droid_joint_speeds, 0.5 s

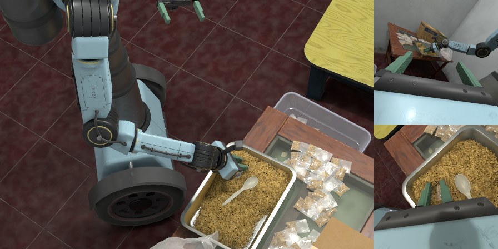R joints -13 16 9 77 50 -37 129, 352 -365 44, 59 18 -79, 30 -95 0, 22. L joints -6 41 -40 100 -45 44 -97, 268 74 256, 16 -98 -7, -92 -18 35, 110. Torso joints 259. Camera 153 -1272 1734, 3 54 -84, 98 -17 -8

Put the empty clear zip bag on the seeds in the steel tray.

[-0.12, 0.00, 0.07, 0.29, -0.08, -0.12, 0.14, 0.62, 0.00, 0.00, 0.00, 0.00, 0.00, 0.00, 0.00, 0.00, 0.000]
